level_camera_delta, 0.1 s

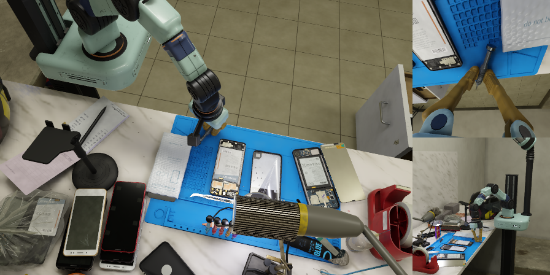R 45 700 417, 13 98 16, -78 0 62, 11. Camera 719, 4 88 48, 100 -4 0

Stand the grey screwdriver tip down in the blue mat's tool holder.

R500497500500500500489
